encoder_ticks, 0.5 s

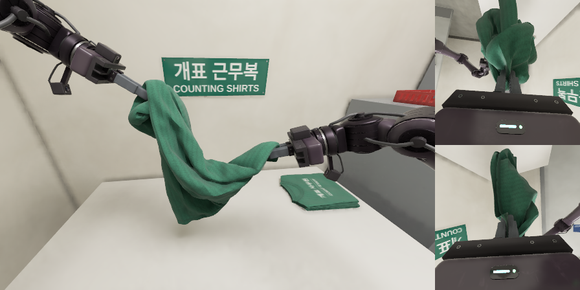R joints 90 63 -57 106 -52 39 85, 501 -93 468, 18 92 -35, -98 20 1, 3. L joints 156 43 -126 68 -59 78 75, 522 202 614, 19 -79 -58, 97 24 -1, 8. Torso joints 705. Base. Head 3 24. Camera 148 5 650, 91 5 -41, 5 -100 0
3072,2769,1402,3258,1462,2489,3014,3,3822,2539,618,2824,1380,2935,2896,8,705,0,0,2048,2083,2320

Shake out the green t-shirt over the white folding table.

3280,2654,1407,3115,1288,2463,3074,6,3795,2630,670,2940,1313,2795,2878,5,705,0,0,2048,2082,2322
